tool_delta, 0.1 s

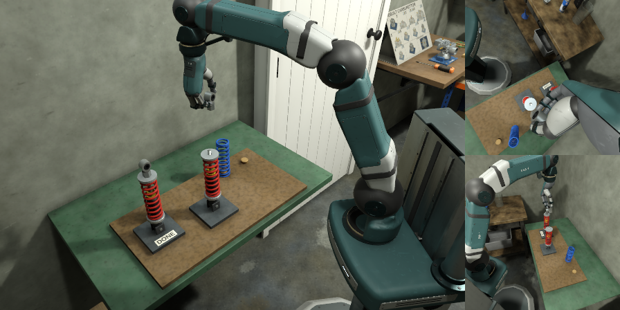R -73 480 891, 31 80 51, -42 60 -68, 22, tips 15 27 124, 21 64 125, 4 64 125. Base. Camera 928, -1 60 80, 100 2 0

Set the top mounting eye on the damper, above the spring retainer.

R497527529500471462485t501513497i500491497m500496498 B500500500
